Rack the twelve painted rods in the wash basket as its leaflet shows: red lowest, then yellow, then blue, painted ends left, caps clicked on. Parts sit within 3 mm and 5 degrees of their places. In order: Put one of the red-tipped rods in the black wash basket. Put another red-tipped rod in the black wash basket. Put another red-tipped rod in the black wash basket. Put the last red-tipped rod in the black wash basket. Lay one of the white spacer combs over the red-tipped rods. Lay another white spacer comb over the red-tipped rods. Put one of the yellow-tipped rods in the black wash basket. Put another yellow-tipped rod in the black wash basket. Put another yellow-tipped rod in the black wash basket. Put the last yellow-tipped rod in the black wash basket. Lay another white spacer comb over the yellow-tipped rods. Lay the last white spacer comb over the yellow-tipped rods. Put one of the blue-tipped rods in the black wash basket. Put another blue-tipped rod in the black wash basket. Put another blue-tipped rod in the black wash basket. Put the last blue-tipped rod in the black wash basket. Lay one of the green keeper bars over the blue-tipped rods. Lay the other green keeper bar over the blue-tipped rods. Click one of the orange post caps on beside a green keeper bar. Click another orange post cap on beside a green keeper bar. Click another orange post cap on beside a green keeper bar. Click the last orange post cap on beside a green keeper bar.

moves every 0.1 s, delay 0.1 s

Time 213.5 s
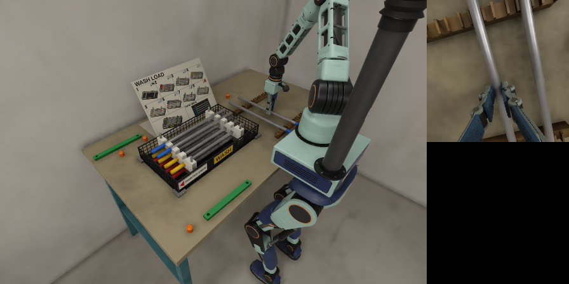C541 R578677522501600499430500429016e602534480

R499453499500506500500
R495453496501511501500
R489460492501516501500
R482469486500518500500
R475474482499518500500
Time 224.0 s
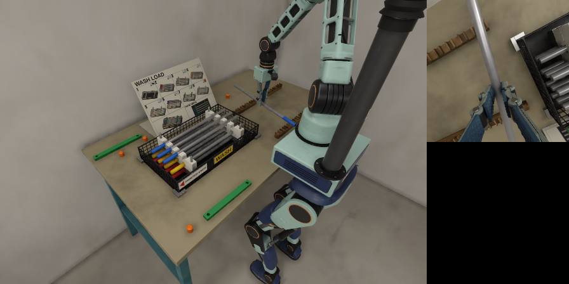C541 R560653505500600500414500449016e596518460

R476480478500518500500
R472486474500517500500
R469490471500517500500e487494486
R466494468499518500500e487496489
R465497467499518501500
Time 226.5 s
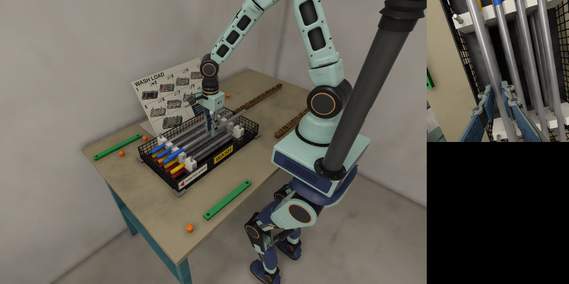C541 R499653446501600499429501570016e557517441

R500518500
R500520500
R501518499
R500514500
R500509500
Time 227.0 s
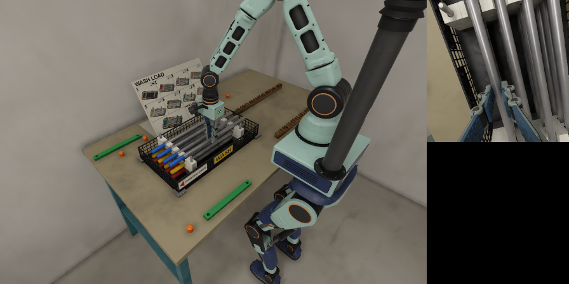C541 R499664446501600499429501570016e550522443

R501505500
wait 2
R500498500
hold
R500501500500500500514
R500501500500500500511
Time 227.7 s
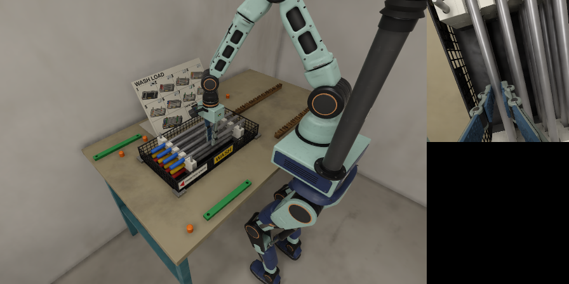C541 R499666446501600499429501570016e547523444

hold
hold
R500499500
R500492500
R500484499500499500500
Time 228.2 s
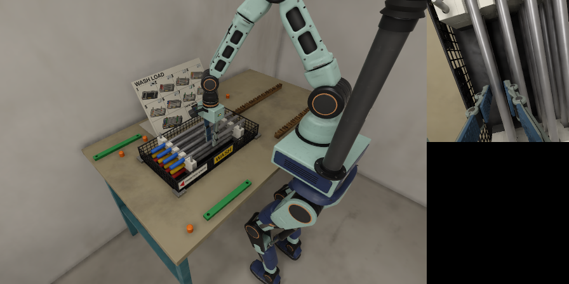C541 R499667446501600499429501570027e547524444

R501478499500495500500
R501478499500491500514
R501484497500486500500e514494501
R501492495500483500500
R502496492500482500500
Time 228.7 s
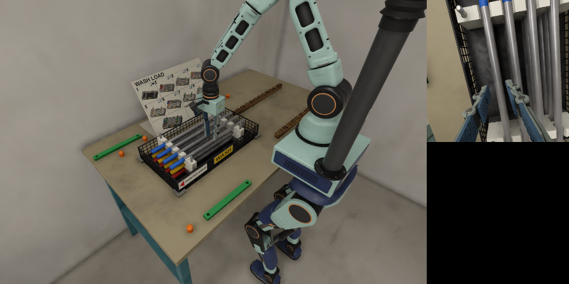C541 R499657445500600500420501560040e554519442

R503496489500481500500
R504496486500481500500
R504497484500481500500
R505498481500482499500
R506498478500481499500
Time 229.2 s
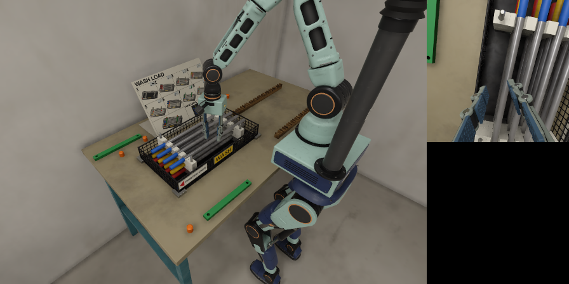C541 R501655439500600500404500529041e557517441

R506499476500481500500
R507500474499482500500
R506500475499482500500
R506500478500481500500e500499500
R505500480500481500500e500500501
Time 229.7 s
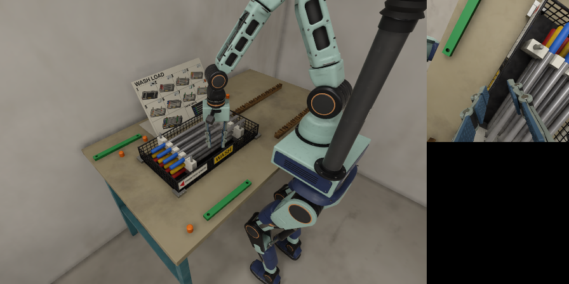C541 R505654426501600500400501494041e558516437

R505500481499481499500
R504500481499482499500
R505500481500482500500
R505500482500482500500
R505500482499481500500
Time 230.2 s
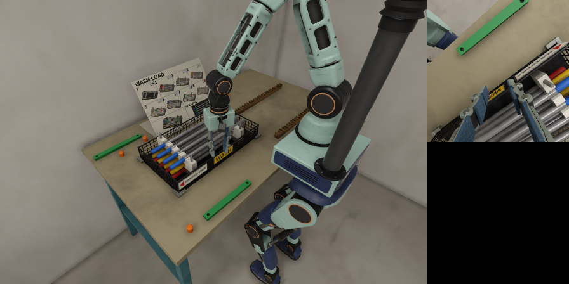C541 R507654416501600501409501460041e557516436

R505500482499481500500
R505500481500482500500
R505500481500482500500
R505501482500482500500
R505501482499481500500
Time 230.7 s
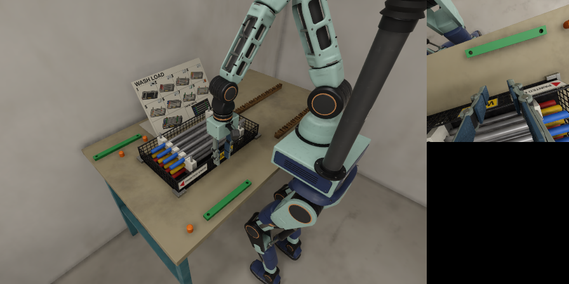C541 R510654406501600501428501431041e556516435

R505500481499481500500
R504501482500481500500e493504502
R504502483500481500500
R504504485500481500500
R504504486500481500500
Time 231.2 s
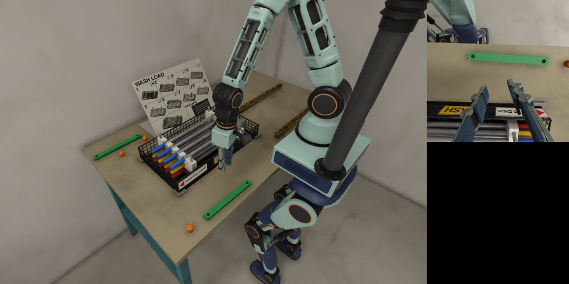C541 R513655396500600500457501410041e553517434

R504505486500482499500
R503506487499481499500
R502508489499481500500
R503509490500482500500
R503509490500482500500
